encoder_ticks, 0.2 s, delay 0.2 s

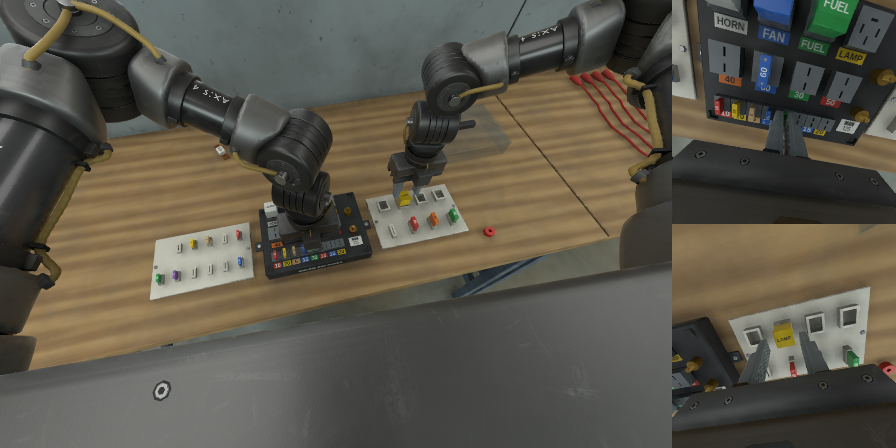R joints 100 33 -121 113 -63 -2 -16, 469 -244 65, 0 0 -100, 6 -100 0, 42. L joints 96 -5 -113 114 -67 -4 31, 363 3 60, 0 0 -100, 6 -100 0, 4. Torso joints 746. Base. Camera 113 -10 604, 48 -8 -88, -16 -99 0
3190,2418,670,3336,1328,2028,1868,42,3142,1994,767,3351,1291,2008,2399,4,746,0,0,2048

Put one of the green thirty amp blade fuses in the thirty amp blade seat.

3159,2413,664,3317,1342,2004,1855,42,3144,1995,771,3354,1290,2011,2401,0,746,0,0,2048
